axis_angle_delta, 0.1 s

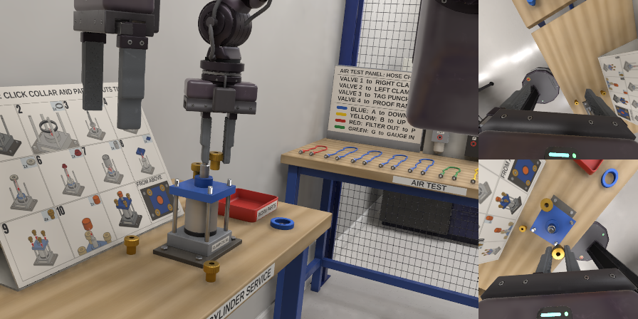R 446 -41 180, 0 0 -100, -76 -65 0, 23. L 392 274 286, 0 0 -100, 86 -50 0, 110. Base. Camera 26 678 358, 45 -87 -21, -88 -48 8

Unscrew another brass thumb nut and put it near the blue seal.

right position: -0.2 -3.5 1.6; rotation: 0.00 0.00 -1.00 22.5; gripper: 0.0
left position: 0.0 -0.1 0.0
base: 0.0 0.0 0.0
